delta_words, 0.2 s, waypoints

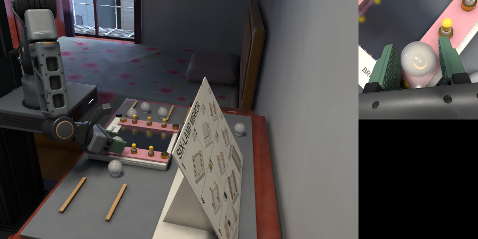R -165 533 826, 71 50 50, 57 1 -82, 49. Base. Camera 599, 3 47 88, 100 -6 0

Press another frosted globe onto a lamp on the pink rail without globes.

R right 4 up 29 away 1 tipaway 0 open 5 B500500500
